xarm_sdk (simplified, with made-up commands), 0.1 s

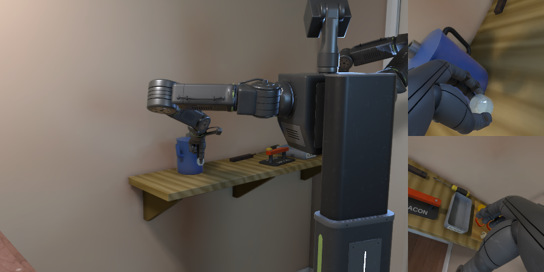R 482 -299 292, 0 0 -100, 100 0 0, 81, tips 13 -10 103, 18 89 104, 3 90 105, -11 90 102, -24 88 86. L 501 262 78, 1 0 -100, -96 27 -1, 23, tips 13 -22 104, 20 -57 105, 5 -57 105, -8 -33 50, -18 -33 45. Base. Camera -1156 837 490, 93 -33 -18, -34 -94 0
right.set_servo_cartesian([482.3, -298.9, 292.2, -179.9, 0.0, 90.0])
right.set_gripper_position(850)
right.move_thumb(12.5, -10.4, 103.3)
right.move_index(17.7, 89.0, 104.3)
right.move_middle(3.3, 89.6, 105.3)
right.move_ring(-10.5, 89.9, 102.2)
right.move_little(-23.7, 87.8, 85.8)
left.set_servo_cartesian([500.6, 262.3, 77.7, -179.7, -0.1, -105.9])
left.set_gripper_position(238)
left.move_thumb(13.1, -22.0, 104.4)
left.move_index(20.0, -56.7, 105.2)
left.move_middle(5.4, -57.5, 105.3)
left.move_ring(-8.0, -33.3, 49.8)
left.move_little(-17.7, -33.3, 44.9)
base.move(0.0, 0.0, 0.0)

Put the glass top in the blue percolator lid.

right.set_servo_cartesian([482.3, -298.8, 292.3, -179.9, 0.0, 90.0])
left.set_servo_cartesian([509.2, 262.9, 134.7, -179.8, -0.2, -105.9])
left.set_gripper_position(83)
left.move_thumb(14.0, -33.7, 101.1)
left.move_index(19.0, -50.3, 103.6)
left.move_middle(5.2, -51.2, 102.6)
left.move_ring(-8.0, -33.8, 48.3)
left.move_little(-17.4, -33.3, 44.2)
base.move(0.0, -0.1, 0.0)
